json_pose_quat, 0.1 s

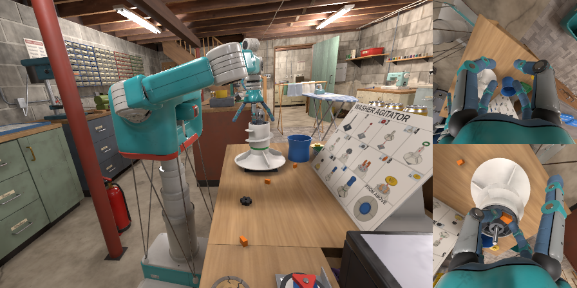R 406 24 213, -1 0 -100, -9 100 0, 21, tips 0 -16 122, 83 0 119, 0 18 122, -79 0 121. L 379 335 335, 0 0 -100, 5 100 0, 44, tips 0 29 123, 29 0 123, 0 -29 123, -29 0 123. Base. Camera 455 -812 380, -24 92 -30, 97 23 -8
{"right": {"position": [0.406, 0.024, 0.213], "rotation": [0.004, 0.048, -0.999, 0.000], "gripper": 0.021, "thumb": [0.000, -0.016, 0.122], "index": [0.083, 0.000, 0.119], "middle": [0.000, 0.018, 0.122], "ring": [-0.079, 0.000, 0.121]}, "left": {"position": [0.379, 0.335, 0.335], "rotation": [0.001, 0.023, 1.000, 0.002], "gripper": 0.044, "thumb": [0.000, 0.029, 0.123], "index": [0.029, 0.000, 0.123], "middle": [0.000, -0.029, 0.123], "ring": [-0.029, 0.000, 0.123]}, "base": [0.000, 0.000, 0.000]}

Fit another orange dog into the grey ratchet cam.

{"right": {"gripper": 0.030, "thumb": [0.000, -0.021, 0.123], "index": [0.092, 0.000, 0.113], "middle": [0.000, 0.022, 0.122], "ring": [-0.090, 0.000, 0.114]}, "left": {"ring": [-0.030, 0.000, 0.123]}}
